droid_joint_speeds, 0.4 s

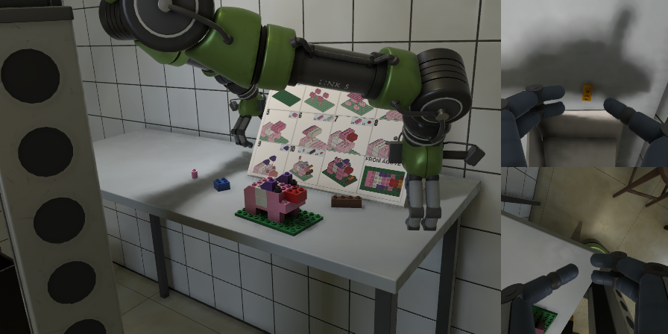R joints 29 -14 91 42 -72 91, 367 -296 816, 0 0 -100, -66 -75 0, 14, tips 0 -16 129, 12 15 130, -12 15 130. L joints 23 3 69 18 -36 159, 486 359 786, -2 -9 -100, 98 19 -4, 45, tips 0 31 130, 12 -31 131, -12 -31 131. Torso joints 786. Base. Camera -187 -724 1138, 49 81 -31, 85 -53 -6

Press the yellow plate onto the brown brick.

[0.00, 0.00, 0.00, 0.00, 0.00, 0.00, 0.89, 0.000, 0.000, 0.000, 0.000, 0.000, 0.000, 0.000, 0.000, 0.000, -0.03, 0.02, -0.06, -0.01, 0.05, 0.03, 0.73, 0.000, -0.015, 0.000, 0.000, 0.013, 0.000, 0.000, 0.015, 0.000, 0.000, 0.000, 0.000, 0.000]
